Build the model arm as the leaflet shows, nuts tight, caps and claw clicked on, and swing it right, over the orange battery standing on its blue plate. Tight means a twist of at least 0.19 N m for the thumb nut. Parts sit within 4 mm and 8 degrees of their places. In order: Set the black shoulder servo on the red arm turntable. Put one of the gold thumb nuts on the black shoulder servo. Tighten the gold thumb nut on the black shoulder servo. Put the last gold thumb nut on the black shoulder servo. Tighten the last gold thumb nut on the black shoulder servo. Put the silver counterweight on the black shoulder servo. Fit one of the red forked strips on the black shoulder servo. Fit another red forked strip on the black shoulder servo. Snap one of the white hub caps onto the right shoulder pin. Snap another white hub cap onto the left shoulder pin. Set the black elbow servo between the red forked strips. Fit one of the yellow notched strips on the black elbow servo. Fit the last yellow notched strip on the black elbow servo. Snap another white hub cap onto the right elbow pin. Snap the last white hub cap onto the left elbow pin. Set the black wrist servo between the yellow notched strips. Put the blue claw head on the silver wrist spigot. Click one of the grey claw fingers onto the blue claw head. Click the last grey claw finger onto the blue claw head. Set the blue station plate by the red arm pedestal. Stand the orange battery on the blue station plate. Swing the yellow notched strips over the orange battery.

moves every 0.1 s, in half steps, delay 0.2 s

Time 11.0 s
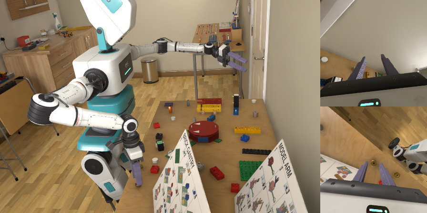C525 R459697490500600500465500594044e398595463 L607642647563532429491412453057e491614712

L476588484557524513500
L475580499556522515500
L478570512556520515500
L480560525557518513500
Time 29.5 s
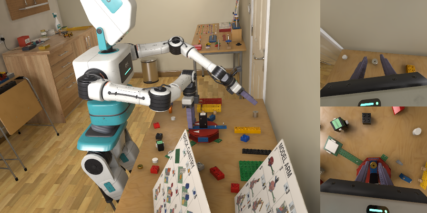C525 R523689582500600500522500597036e490618515 L612680619571571507510501400049e514602661

R499500502500394500500
R499500502500434500500
R500500500500478500500
hold
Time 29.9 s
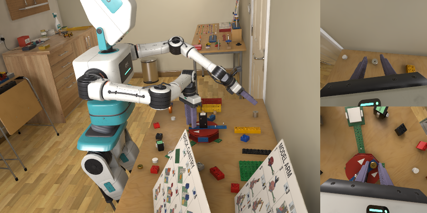C525 R523689582500600500445500584026e490616515 L612680619571571507510501400049e514602661

hold
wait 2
R500500500500548500500
R500500500500596500500
R500500500500612500500
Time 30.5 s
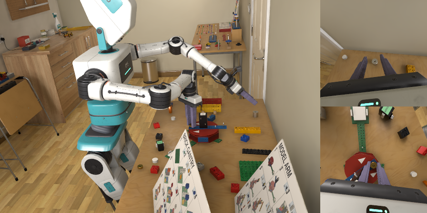C525 R523689582500600500446500584025e490616515 L612680619571571507510501400049e514602661

R500500500500614500500
R500500500500614500500
R500500500500614500500e498516501
R500500500500614500500
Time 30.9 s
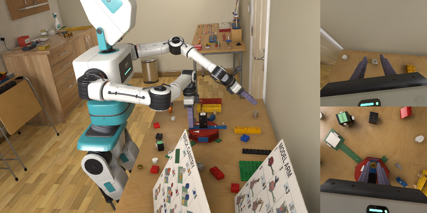C525 R523689582500600500529500596025e490618515 L612680619571571507510501400049e514602661

R500500500500614500500
R500500500500612500500
R500500500500612500500
R500500500500614500500
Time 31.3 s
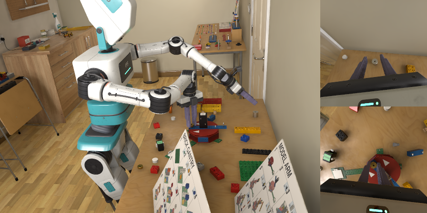C525 R523689582500600500592500540025e489621515 L612680619571571507510501400049e514602661

R500500500500614500500
R500500500500614500500
R500500500500614500500
R500500500500614500500
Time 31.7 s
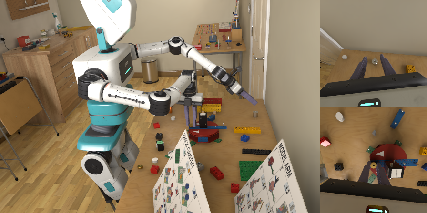C525 R523689582500600500589500455025e489623515 L612680619571571507510501400049e514602661

R500500500500614500500
R500500500500614500500
R500500500500612500500
R500500500500612500500e496522507
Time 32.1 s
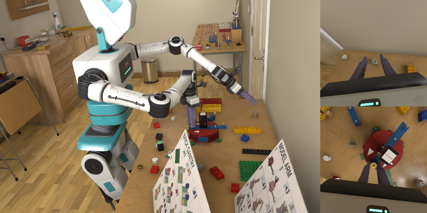C525 R523689582500600500523500403025e488626516 L612680619571571507510501400049e514602661

R500500500500614500500
R500500500500614500500
R500500500500614500511
R500500500499614502500
